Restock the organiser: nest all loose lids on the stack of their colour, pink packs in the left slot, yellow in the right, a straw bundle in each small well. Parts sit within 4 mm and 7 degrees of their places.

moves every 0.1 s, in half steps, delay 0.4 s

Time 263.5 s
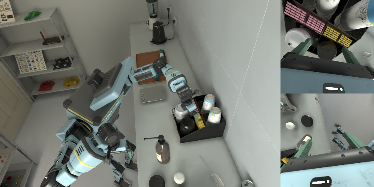C545 R445721360500600500400500492109e385698324 L549754448523597503541493409104e509705519

L483518528499486510500
L493510511499494506500
L498504502500498502500
L500500500
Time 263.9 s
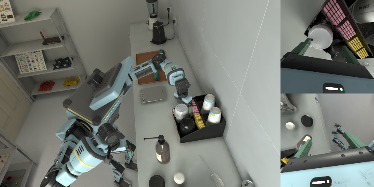C545 R445721360500600500400500492109e385698324 L539759465505600500567497426104e507708536

hold
hold
L500504500500500498500
L500510500498500496500
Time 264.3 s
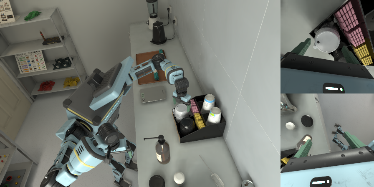C545 R445721360500600500400500492109e385698324 L537761468500600500572500430104e506710540

L500516500496500496500
L500522500497500494500
L500524500497500494500
L500524500
L500520502498500498500
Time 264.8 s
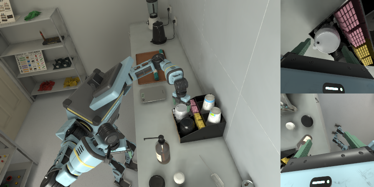C545 R445721360500600500400500492109e385698324 L537762468502600499572498430104e506710540

L500516500
L500510500
L500506500
L500504500
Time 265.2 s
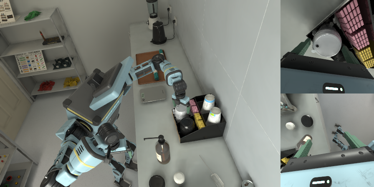C545 R445721360500600500400500492109e385698324 L537767468505600497572494430104e506713542

hold
hold
L500498500500500500497
L500498500500500500496
